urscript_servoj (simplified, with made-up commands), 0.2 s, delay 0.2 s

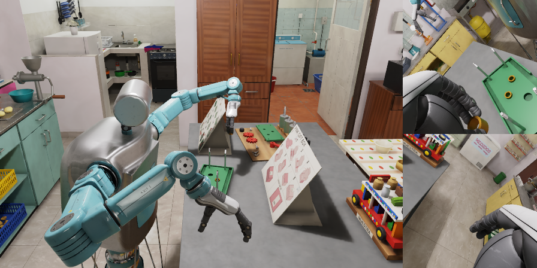R joints 128 70 -90 112 85 -84 43, 493 -330 283, 0 0 -100, 100 0 0, 96, tips 15 -12 123, 21 106 124, 4 106 125. L joints 136 81 -110 81 131 -99 -77, 408 455 231, 4 -2 -100, -8 100 -2, 17, tips 16 -31 124, 24 -62 125, 7 -64 125. Torso joints 265. Base. Camera 582 -984 854, -20 89 -41, 98 22 -1
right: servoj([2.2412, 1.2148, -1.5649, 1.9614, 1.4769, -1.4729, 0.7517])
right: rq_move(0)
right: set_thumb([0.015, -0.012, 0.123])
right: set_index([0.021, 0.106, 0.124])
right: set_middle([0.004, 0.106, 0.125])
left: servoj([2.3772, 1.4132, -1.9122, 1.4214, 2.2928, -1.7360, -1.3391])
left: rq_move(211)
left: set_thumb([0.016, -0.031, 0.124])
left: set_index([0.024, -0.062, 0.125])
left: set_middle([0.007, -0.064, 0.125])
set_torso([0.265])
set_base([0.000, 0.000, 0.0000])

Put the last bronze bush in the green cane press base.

left: servoj([2.3119, 1.3492, -1.8620, 1.5352, 2.3812, -1.8992, -1.5820])
left: rq_move(251)
left: set_thumb([0.016, -0.040, 0.122])
left: set_index([0.023, -0.059, 0.124])
left: set_middle([0.006, -0.059, 0.123])
